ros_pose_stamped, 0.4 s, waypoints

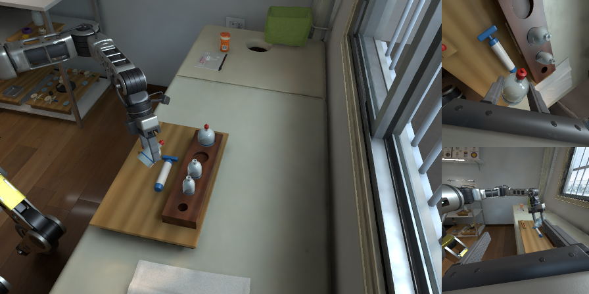R 423 -90 980, -17 98 -7, 95 18 25, 110. L 537 303 826, 32 -20 -93, 81 -45 38, 48. Base. Camera 973 -232 1510, -28 66 -69, 90 43 5
right_pose: {position: {x: 0.4234, y: -0.0897, z: 0.9804}, orientation: {x: -0.398, y: -0.613, z: -0.503, w: 0.462}}
right_gripper: {position: 0.1100}
left_pose: {position: {x: 0.5369, y: 0.3026, z: 0.8257}, orientation: {x: 0.847, y: 0.496, z: 0.091, w: 0.169}}
left_gripper: {position: 0.0475}
base: {forward: 0.0000, left: 0.0000, turn_left: 0.000}

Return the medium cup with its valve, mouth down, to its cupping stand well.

left_pose: {position: {x: 0.5517, y: 0.3541, z: 0.8318}, orientation: {x: 0.891, y: 0.364, z: 0.257, w: 0.086}}
left_gripper: {position: 0.0376}
base: {forward: 0.0001, left: 0.0000, turn_left: 0.000}
